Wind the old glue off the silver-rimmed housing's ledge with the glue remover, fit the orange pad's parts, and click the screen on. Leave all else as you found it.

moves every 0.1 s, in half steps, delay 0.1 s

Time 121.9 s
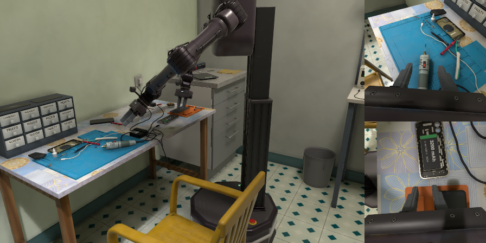C519 R491640711477591464416500554028e544513755 L419619587430565470462501593052e494537534

R579494576492504503500
R569492567485506505500
R558490554482506509500
R543490536484504508500
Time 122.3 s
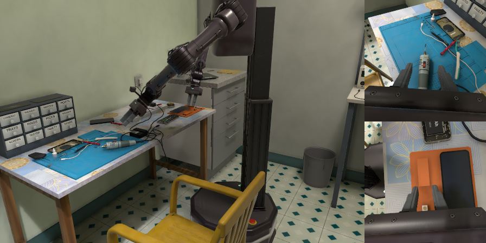C519 R508639728475589461418503557028e548504756 L419618587430565470462501593052e494537534

R527492522489502506500
R514496510
hold
hold
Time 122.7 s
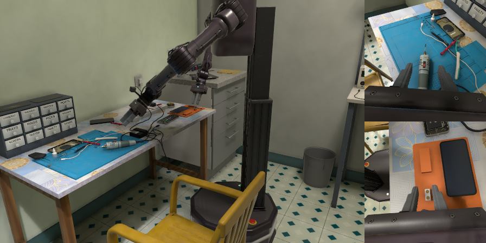C519 R514637734471584454419504559028e548503757 L419618587430565470462501593052e494537534

hold
hold
R500510500499498504500
R499522503500498506500
R501526502500498506500
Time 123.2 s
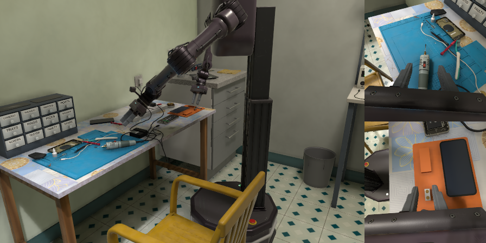C519 R514638734470583454419503558028e548504756 L419619587430565470462501593052e494537534

R500524500
R501520497501500502500
R499514498
R502508499
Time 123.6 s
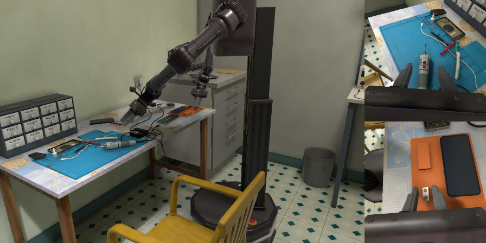C519 R514644734468582453418501557028e549510756 L419618587430565470462501593052e494537534

hold
hold
hold
R502498499501500502494
hold
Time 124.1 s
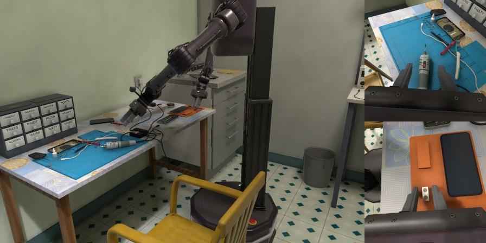C519 R514645735468582453418500557028e549512755 L419619587430565470462501593052e494537534

hold
hold
hold
R501498497500500500494
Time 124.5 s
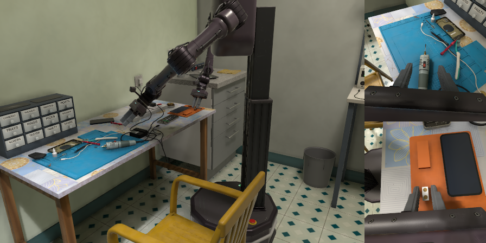C519 R514645735467582454418500557022e549512755 L419619587430565470462501593052e494537534

hold
R501498497500500500494
hold
R502498499500500500496
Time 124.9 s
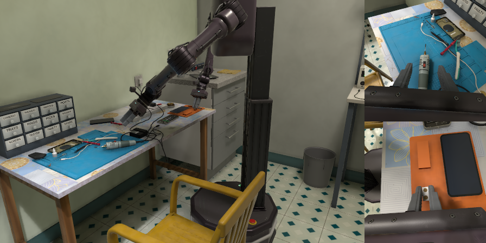C519 R514645735467582454418500557013e549512755 L419619587430565470462501593052e494537534

hold
R502498499500500500496
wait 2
R499482498
R495470493
R473472472500498500500
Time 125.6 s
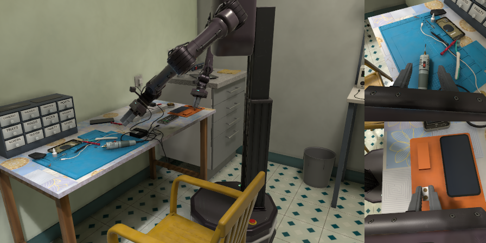C519 R513643735467582453418500557013e549510756 L419618587430565470462501593052e494537534

R449482446
R431488432502496499500
R420492420
R417494417500498500500
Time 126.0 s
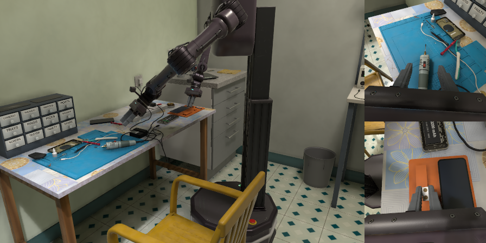C519 R501640723468583453417500556013e548508756 L419619587430565470462501593052e494537534

R419496417500498500500
R417498417500498500500
R416498416500496500500
R417498417e458554479
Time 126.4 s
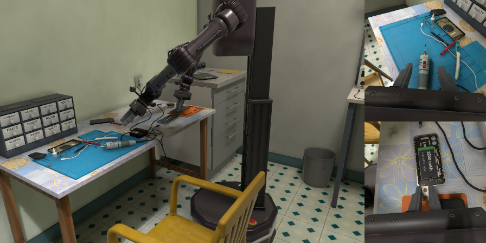C519 R483640704469582452416500554013e544517754 L419618587430565470462501593052e494537534

R417498417501498502500
R418498419501498502500
R426500425500496500500
R437502438
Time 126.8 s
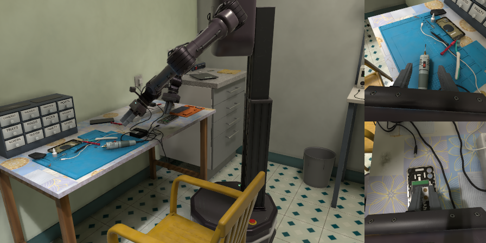C519 R464640687470582452415500552013e535529748 L419619587430565470462501593052e494537534

R455506452
R478514474
R493520492
R501514497
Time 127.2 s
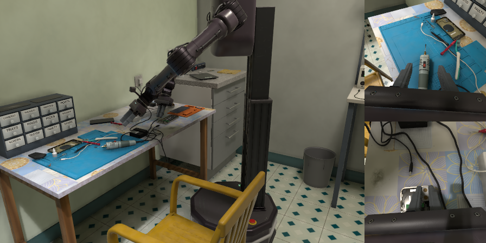C519 R456642678471582451414500552013e527536742 L419619586430565471462501593052e494537534

hold
hold
hold
R502504499
R502512499500498500500
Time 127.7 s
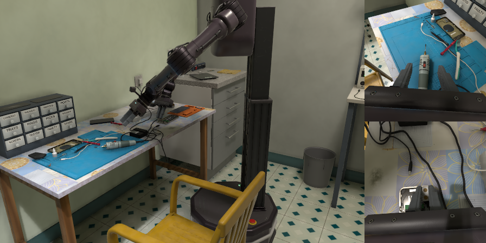C519 R456644678471582451414500552013e527538741 L419619586430565470462501593052e494537534

R504514499
R504512501
hold
hold
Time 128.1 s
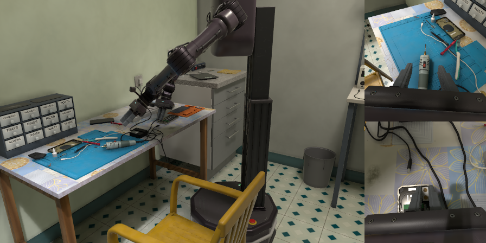C519 R456647678471582451414500551013e526539740 L419619587430565470462501593052e494537534

R501498497
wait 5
R501498497500500500510
R501498497500500500506
hold
hold
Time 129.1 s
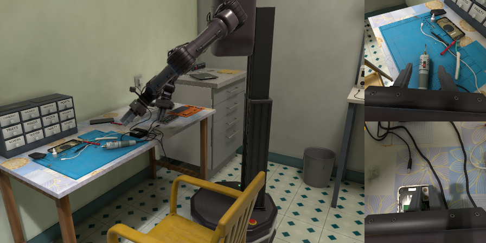C519 R456647678471582451414500551015e526539740 L419619587430565470462501593052e494537534

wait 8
R502496499
R502490499
R502488499
hold
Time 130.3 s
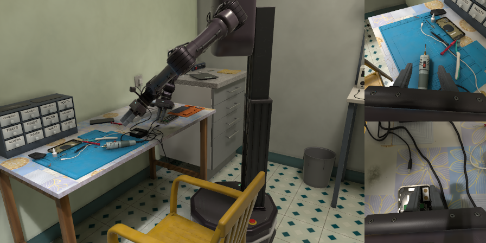C519 R456646678471582451414500551019e526539740 L419619587430565470462501593052e494537534

hold
hold
R502498499500500500481
hold
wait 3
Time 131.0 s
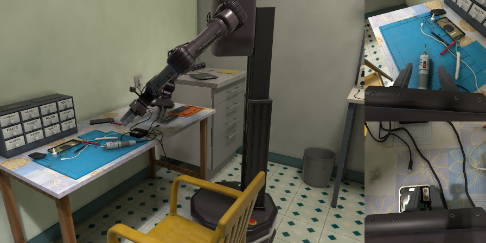C519 R456645678471582451414500551019e526538740 L419619587430565470462501593052e494537534

hold
R502502499
R502508499
R501512497
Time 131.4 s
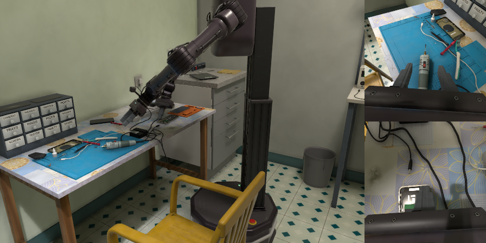C519 R456646678471582451414500551000e526539740 L419619587430565470462501593052e494537534

R501512497
R501510497
R504512501
R505516502
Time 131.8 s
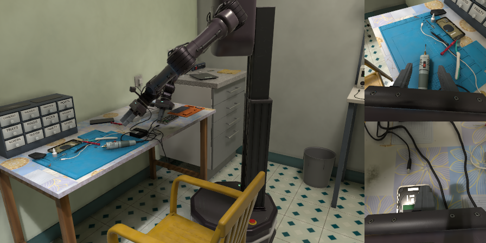C519 R455648678471582451414500551000e526540739 L419618586430565470462501593052e494537534

R505518502
R507520502
hold
R508522504
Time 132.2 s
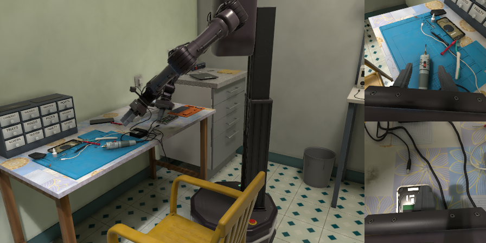C519 R455648678470581450414500551000e525540739 L419618586429564471462501593052e494537534

hold
hold
R504494501
R507486502
R502472499
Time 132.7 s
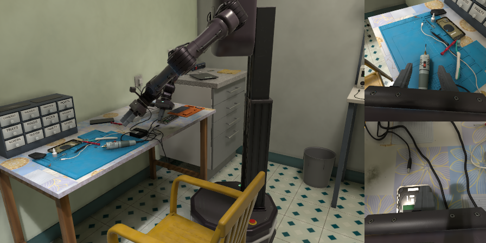C519 R455647678471582451414500551000e526540739 L419619586430565471462501593052e494537534

R506466500
R504474499
hold
hold
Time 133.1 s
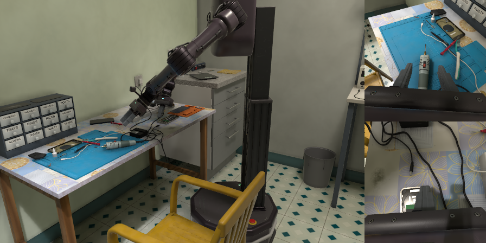C519 R456642678471582451414500551000e527537742 L419618587430565470462501593052e494537534

hold
hold
hold
R511492507504502499540
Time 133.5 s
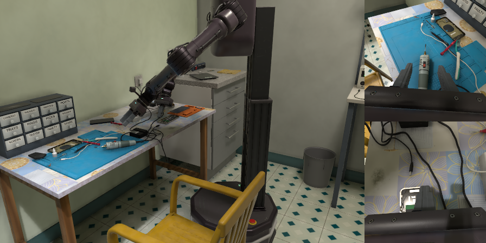C519 R456642678471582451414500551000e527537742 L419619587430565470462501593052e494537534

R522486520509504495540
R541490543517508488540
R561498563527512480540
R578500580535514473540
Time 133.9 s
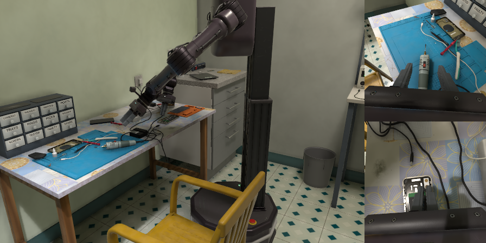C519 R462640685475588461416501555012e529533745 L419619587430565470462501593052e494537534

R586498590538516471540
R589498593532516476540
R590500591524514483530
R590500589517512488500
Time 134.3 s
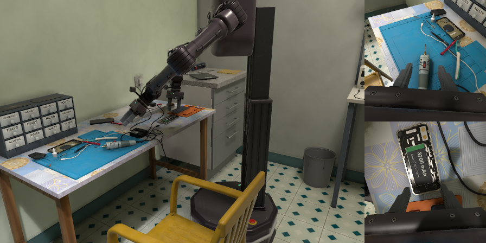C519 R480640705490598486424501565070e533525750 L419619586430565470462501593052e494537534

R587500588515512488500
R587500588515514488500
R586500586513514489500
R586502584506516494500
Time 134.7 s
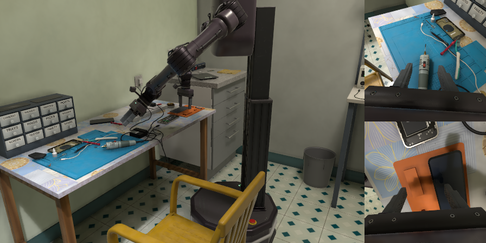C519 R499641725497600498431500572078e541515754 L419618587430565470462501593052e494537534

R583502583501516497500
R576500575500516500500
R566500563500514500500
R549500546502510499500
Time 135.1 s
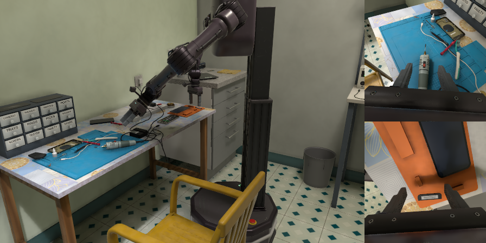C519 R516641742500600500440500580078e546504756 L419618587430565470462501593052e494537534

R529500528500506500500
R515500512
hold
hold
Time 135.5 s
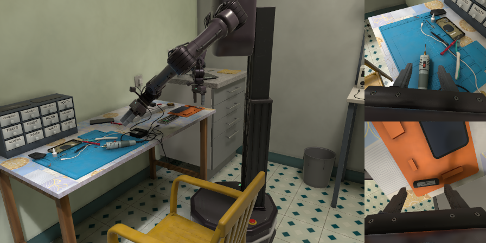C519 R522641748500600499443500582078e548501757 L419619587430565470462501593052e494537534

hold
R503510501503496501500
R504522505503492501500
R506526504502492499500
R505524502
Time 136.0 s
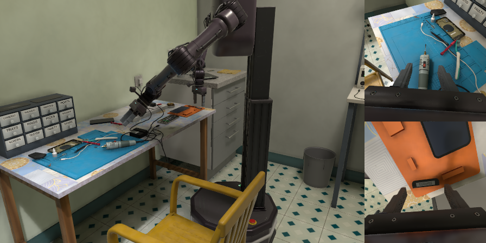C519 R522644749499600500441499581078e547503757 L419619587430565470462501593052e494537534

R502520499500498500500
R502514499
R502508499
hold
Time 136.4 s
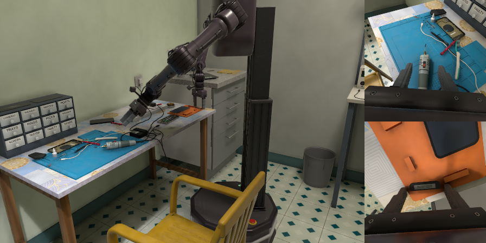C519 R523649749500600501439499579078e547507756 L419619587430565470462501593052e494537534

R501498497
hold
R502498499500500500496
hold
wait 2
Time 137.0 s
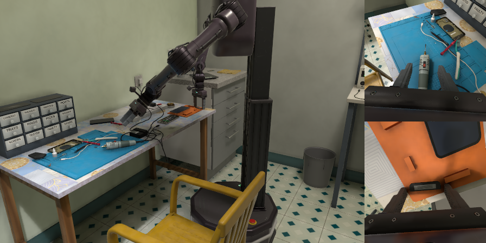C519 R523649749500600500439500579078e547508756 L419619587430565470462501593052e494537534

R501498497500500500496
hold
R501498497500500500496
hold
